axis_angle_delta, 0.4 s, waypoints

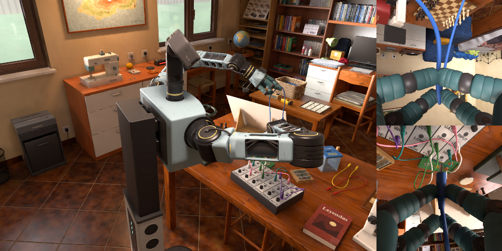R 484 -80 1053, 39 52 -76, -70 70 12, 5, tips 19 -8 131, 19 13 131, -19 5 130, -19 -5 130. L 552 -8 1287, 61 -61 -50, 71 71 0, 0, tips 19 4 109, 19 -7 110, -19 -6 129, -19 7 129. Base. Camera -330 -866 1730, 40 79 -47, 89 -45 0

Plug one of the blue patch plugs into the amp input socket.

right position: -0.1 0.1 0.0; rotation: -0.36 -0.93 -0.11 0.8; gripper: 0.0; thumb: 0.0 1.7 -0.9; index: 0.0 -2.4 -1.2; middle: 0.0 -2.0 -1.2; ring: 0.0 2.0 -1.2
left position: 0.0 0.0 0.0; thumb: 0.0 -1.4 -1.2; index: 0.0 2.1 -2.2; middle: 0.0 0.3 -0.1; ring: 0.0 -0.4 -0.1
base: 0.7 -1.5 1.8
